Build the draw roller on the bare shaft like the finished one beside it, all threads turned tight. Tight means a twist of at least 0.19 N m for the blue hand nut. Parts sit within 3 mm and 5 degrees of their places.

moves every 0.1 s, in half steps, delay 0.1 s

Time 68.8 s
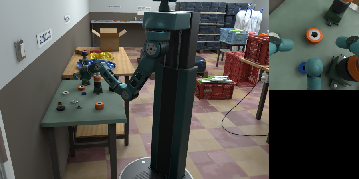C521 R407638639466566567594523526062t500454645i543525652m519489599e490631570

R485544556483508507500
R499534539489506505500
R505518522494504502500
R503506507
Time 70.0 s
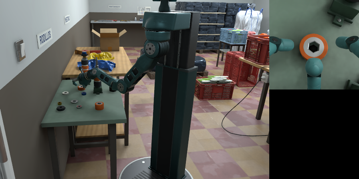C521 R401659654467572561594528517062t500454645i543525652m519489599e486625578

R500532500
R502526499
R502516499
hold
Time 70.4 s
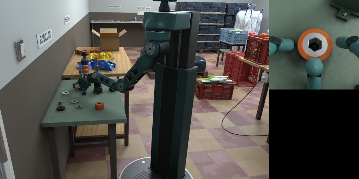C521 R401664654467572561594528518062t500454645i543525652m519489599e486625578

hold
R500500500
Rt500505499i493496500
Rt500510499i495497501
Ri495497501
Rt500507499i496497501
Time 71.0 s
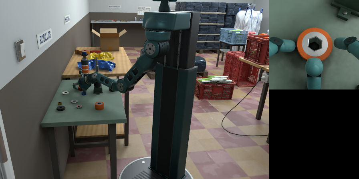C521 R401664654467572561594528517054t500461645i539522653m519489599e486625578

Rt500505499i495497501
Ri495497501
Rt500503498i494497500
Ri493496500
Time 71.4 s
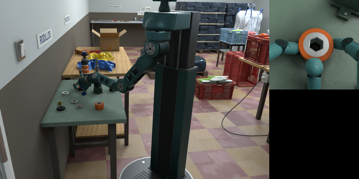C521 R401664654467572561594528518050t500464644i537522654m519489599e486625578

hold
Rt500503498
Rt500504498
Rt500505498
